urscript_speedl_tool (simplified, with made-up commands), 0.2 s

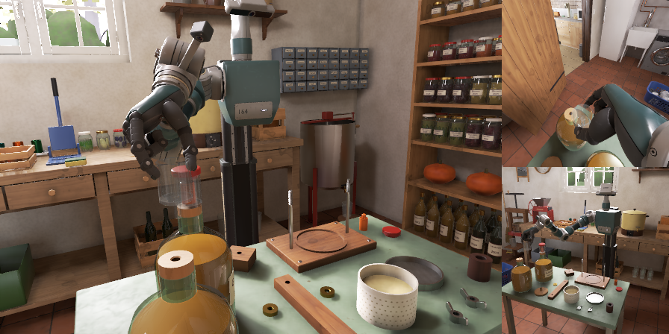R -115 105 453, 38 82 -42, -74 0 -67, 27, tips 15 18 124, 16 75 125, 6 46 63, -10 42 56, -22 42 51. Base. Camera 455, -1 24 97, 100 4 0

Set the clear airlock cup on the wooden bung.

speedl(in_tool([0.006, 0.123, 0.039, 0.00, 0.00, 0.00]), a=5)
rq_move(224)
set_thumb([0.000, 0.000, 0.000])
set_index([0.000, 0.000, 0.000])
set_middle([0.000, 0.000, 0.000])
set_ring([0.000, 0.000, 0.000])
set_little([0.000, 0.000, 0.000])
set_base([0.000, 0.000, 0.00])
